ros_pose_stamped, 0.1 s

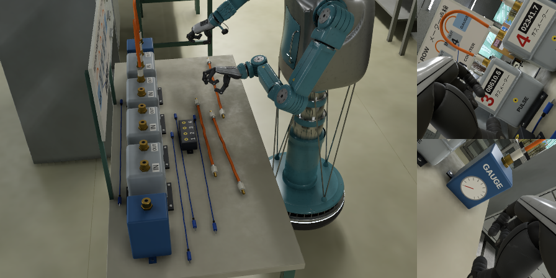R 458 -345 142, 8 -25 -97, 98 -14 12, 22, tips 17 21 106, 17 73 107, 6 44 74. L 461 45 142, 65 23 -73, -76 20 -61, 21, tips 17 -22 107, 16 -73 108, 6 -43 74. Base. Camera 677 1658 1204, -10 -77 -63, -99 13 -1
right_pose: {position: {x: 0.4584, y: -0.3446, z: 0.1424}, orientation: {x: 0.754, y: 0.644, z: -0.048, w: 0.122}}
right_gripper: {position: 0.0220}
right_thumb: {thumb_x: 0.0166, thumb_y: 0.0212, thumb_z: 0.1061}
right_index: {index_x: 0.0166, index_y: 0.0726, index_z: 0.1074}
right_middle: {middle_x: 0.0064, middle_y: 0.0438, middle_z: 0.0739}
left_pose: {position: {x: 0.4609, y: 0.0448, z: 0.1422}, orientation: {x: -0.615, y: 0.697, z: -0.138, w: 0.340}}
left_gripper: {position: 0.0215}
left_thumb: {thumb_x: 0.0168, thumb_y: -0.0216, thumb_z: 0.1068}
left_index: {index_x: 0.0165, index_y: -0.0728, index_z: 0.1078}
left_middle: {middle_x: 0.0061, middle_y: -0.0434, middle_z: 0.0743}
base: {forward: 0.0000, left: 0.0000, turn_left: 0.000}

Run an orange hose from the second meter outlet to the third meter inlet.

right_pose: {position: {x: 0.4423, y: -0.3655, z: 0.1340}, orientation: {x: 0.734, y: 0.656, z: -0.098, w: 0.147}}
right_thumb: {thumb_x: 0.0172, thumb_y: 0.0211, thumb_z: 0.1061}
right_index: {index_x: 0.0164, index_y: 0.0728, index_z: 0.1073}
right_middle: {middle_x: 0.0064, middle_y: 0.0438, middle_z: 0.0740}
left_pose: {position: {x: 0.4443, y: 0.0463, z: 0.1334}, orientation: {x: -0.599, y: 0.724, z: -0.059, w: 0.337}}
left_thumb: {thumb_x: 0.0168, thumb_y: -0.0215, thumb_z: 0.1069}
left_index: {index_x: 0.0167, index_y: -0.0734, index_z: 0.1079}
left_middle: {middle_x: 0.0061, middle_y: -0.0437, middle_z: 0.0735}
